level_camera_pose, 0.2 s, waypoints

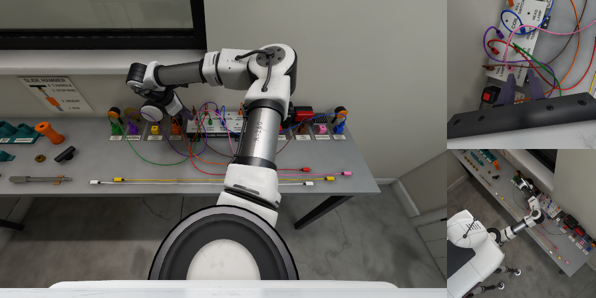R -133 498 511, 44 86 25, 48 1 -88, 24. Base. Head 0 55. Camera 1449, 0 82 57, 100 0 0
R467625378544586525548501412024 B500500500 E500500

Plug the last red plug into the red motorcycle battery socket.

R474622375542591507515501401024 E499500
